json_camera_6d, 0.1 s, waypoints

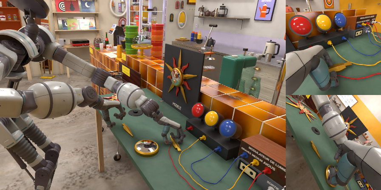R -128 147 1122, 35 88 33, 60 -48 64, 21, tips 24 29 133, 25 87 136, 9 54 93. L 181 280 1203, 11 99 -6, -98 10 -18, 10, tips 25 -35 132, 26 -78 135, 9 -54 89. Base. Camera 707, 2 -93 -38
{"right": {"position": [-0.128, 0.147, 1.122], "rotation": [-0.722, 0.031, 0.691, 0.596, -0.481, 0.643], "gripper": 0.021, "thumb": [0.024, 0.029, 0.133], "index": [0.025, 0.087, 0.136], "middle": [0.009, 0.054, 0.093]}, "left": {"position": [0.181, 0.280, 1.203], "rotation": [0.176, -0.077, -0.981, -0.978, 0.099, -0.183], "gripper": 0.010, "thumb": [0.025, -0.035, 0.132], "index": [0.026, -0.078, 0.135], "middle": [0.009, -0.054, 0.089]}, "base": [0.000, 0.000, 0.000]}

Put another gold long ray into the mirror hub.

{"right": {"position": [-0.127, 0.147, 1.122], "rotation": [-0.728, 0.037, 0.685, 0.585, -0.488, 0.648], "gripper": 0.022, "thumb": [0.024, 0.029, 0.133], "index": [0.025, 0.087, 0.136], "middle": [0.009, 0.054, 0.093]}, "left": {"position": [0.183, 0.277, 1.201], "rotation": [0.178, -0.067, -0.982, -0.978, 0.097, -0.184], "gripper": 0.000, "thumb": [0.025, -0.041, 0.131], "index": [0.027, -0.071, 0.133], "middle": [0.009, -0.054, 0.085]}, "base": [0.000, 0.000, 0.000]}
